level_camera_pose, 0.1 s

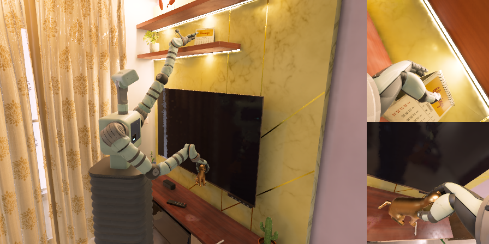R 129 628 1430, -4 98 20, 99 0 16, 33, tips 13 20 104, 17 68 107, 4 63 105. L 106 -320 1813, 90 -41 -17, -18 0 -98, 54, tips 13 -10 105, 17 -87 105, 4 -67 105. Camera 1672, 0 20 98, 100 -1 0
R532657608496598520599500516033t500500500i500500500m500500500 L527420703590459483482500402054t500500500i500500500m500500500

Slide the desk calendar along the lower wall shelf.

R532657608496598521599500516018t501526491i499495500m501479491 L526420703590459483482500402049t500497500m500505500
